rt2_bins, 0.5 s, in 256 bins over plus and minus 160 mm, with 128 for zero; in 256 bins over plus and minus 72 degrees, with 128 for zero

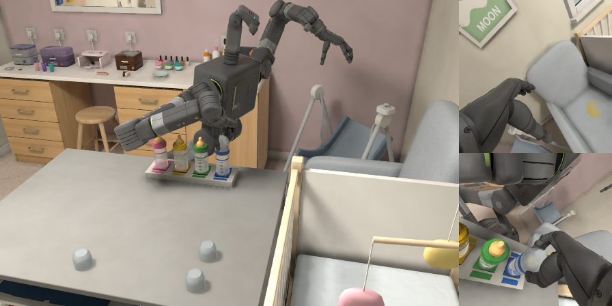R 214 -310 154, 0 0 -100, -15 99 0, 46, tips 15 16 124, 23 77 125, 6 78 124, -10 43 56, -22 42 51. L 398 289 347, 17 3 -98, -96 -20 -18, 96, tips 15 12 123, 21 -106 124, 4 -106 125, -13 -107 122, -28 -104 102. Base. Camera 1013 -1411 848, -50 72 -47, 83 56 -2

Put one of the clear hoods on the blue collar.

0 128 129 131 128 128 128 172 127 116 132 129 135 129 128 134 130 128 128 128 128 128 128 128 128 128 128 128 128 0 128 128 128 128 128 128 128 128 128 128 128 128 128 128 128 128 128 128
